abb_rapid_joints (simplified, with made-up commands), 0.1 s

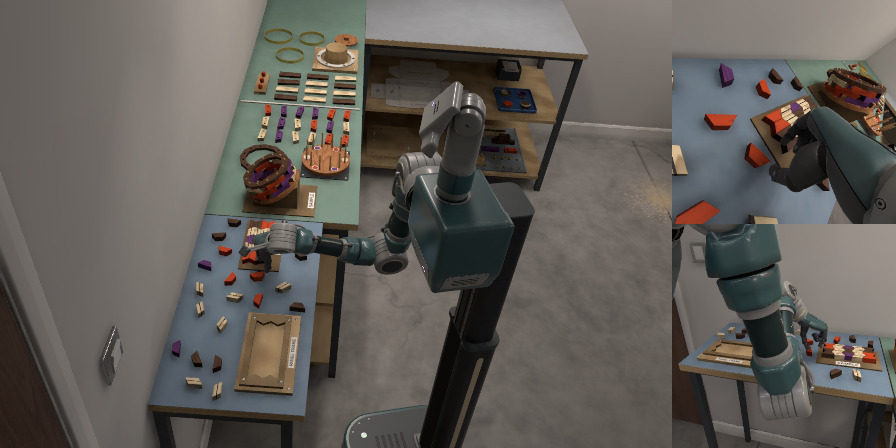R joints 1 11 2 112 -27 -101 66, 430 -330 48, 0 -4 -100, 26 -97 4, 19, tips 15 23 124, 15 70 125, 6 44 74, -10 40 66, -22 39 60. Torso joints 826. Base. Camera 570 1023 1433, -18 -72 -67, -98 20 5
MoveAbsJ [0.8,11.3,2.2,112.3,-26.7,-100.6,65.6], v10, fine, tool0;
g_MoveTo 18.9;
Set_thumb [15.2,23.0,124.3];
Set_index [15.2,70.2,125.3];
Set_middle [6.3,43.6,74.2];
Set_ring [-10.1,40.4,66.3];
Set_little [-21.7,39.4,59.7];
Set_torso [825.6];
Set_base [0.0,0.0,0.0];

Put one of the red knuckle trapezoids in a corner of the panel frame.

MoveAbsJ [6.5,8.1,0.0,105.3,-32.5,-105.3,74.0], v300, fine, tool0;
Set_thumb [15.2,23.2,125.1];
Set_index [15.5,70.2,124.8];
Set_middle [6.3,43.6,74.3];
Set_little [-21.4,39.5,59.7];
Set_base [-0.1,0.2,0.0];
